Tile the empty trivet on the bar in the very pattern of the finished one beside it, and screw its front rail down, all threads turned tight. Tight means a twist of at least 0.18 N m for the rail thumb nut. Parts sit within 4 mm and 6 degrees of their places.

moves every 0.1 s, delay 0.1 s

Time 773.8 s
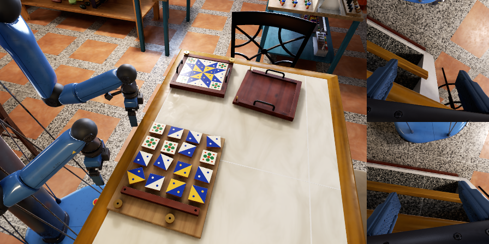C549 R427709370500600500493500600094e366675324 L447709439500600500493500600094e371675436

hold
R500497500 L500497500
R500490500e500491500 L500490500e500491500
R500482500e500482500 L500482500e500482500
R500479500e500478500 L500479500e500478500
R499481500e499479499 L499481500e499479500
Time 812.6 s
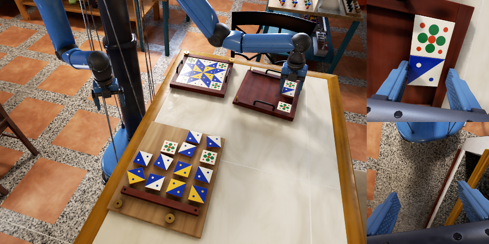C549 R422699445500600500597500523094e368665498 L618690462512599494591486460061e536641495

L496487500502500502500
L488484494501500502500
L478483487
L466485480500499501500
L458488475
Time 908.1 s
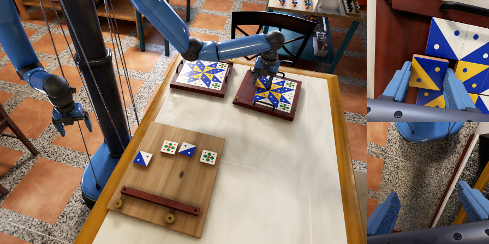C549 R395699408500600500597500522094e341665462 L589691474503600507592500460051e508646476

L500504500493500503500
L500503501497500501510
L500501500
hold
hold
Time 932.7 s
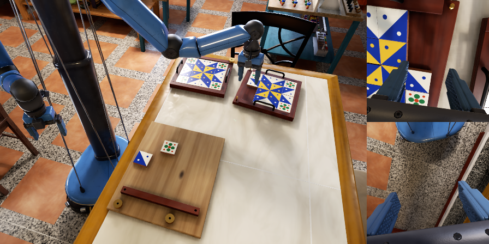C549 R371699403500600500597500522094e317665456 L568681466510599496414511550061e484646471

L461498465502515499500
L461499465501516498500
L460500465500516496500
L460500465500516495500
L460500464500516495500
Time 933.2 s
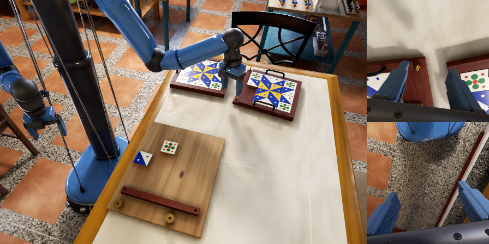C549 R371699403500600500597500522094e317665456 L548680448513599495430512570061e470655466

L461500464500516495500
L461500465500516496500
L461500465500516497500
L461500465500515498500
L462500465500515499500
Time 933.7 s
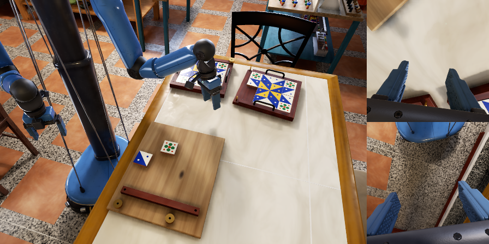C549 R371699403500600500597500522094e317665456 L525680427520598491458517589061e450662463

L461500465500516499500
L461500465500516499500
L461500465499515500500
L461500465499515500500
L461500465500516500500
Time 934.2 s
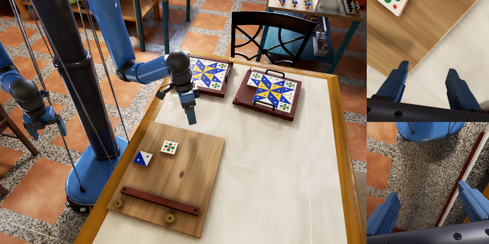C549 R371699403500600500597500522094e317665456 L503680407518597485486518597061e441664462

L461500465500516500500
L462501465500516501500
L462503464501516502500
L461504464502515502500
L462506466502514503500
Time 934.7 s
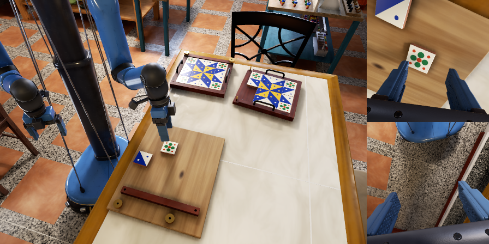C549 R371699403500600500597500522094e317665457 L482680388513598482515516598061e438663456

L465509469503512503500
L470511473504509503500
L479512481505506503500
L489511490505504503500
L496507496
